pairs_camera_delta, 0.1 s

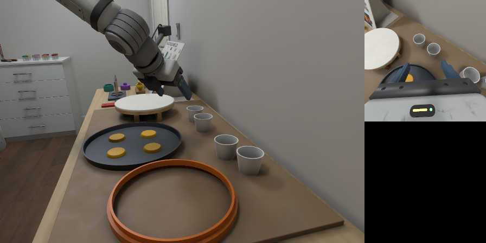R -24 -79 650, 39 45 81, 85 17 -50, 82. Camera 316, -3 -93 -36

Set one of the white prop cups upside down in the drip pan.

position x=+40 y=+16 z=+28 rotation rx=-0.2 ry=+6.6 rz=+2.3
